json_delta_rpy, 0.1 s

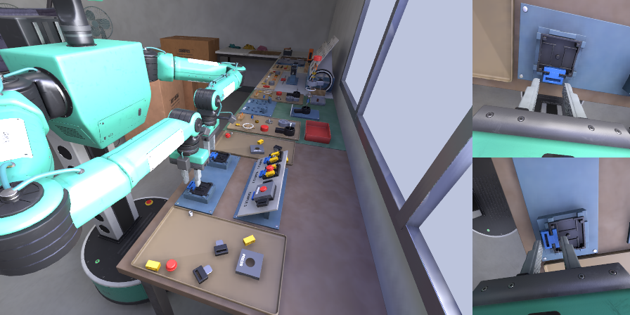R 440 -96 61, 0 0 -100, 100 -1 0, 31. L 421 99 59, 1 0 -100, 1 -100 0, 39. Base. Camera 720 -558 521, -23 79 -57, 96 29 3

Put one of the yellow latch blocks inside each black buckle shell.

{"right": {"position": {"x": 13.2, "y": -6.8, "z": 4.6}, "rotation": {"roll": 0.0, "pitch": 0.0, "yaw": -2.5}}, "left": {"position": {"x": 9.7, "y": 12.5, "z": 5.1}, "rotation": {"roll": 0.0, "pitch": 0.0, "yaw": 3.3}}}
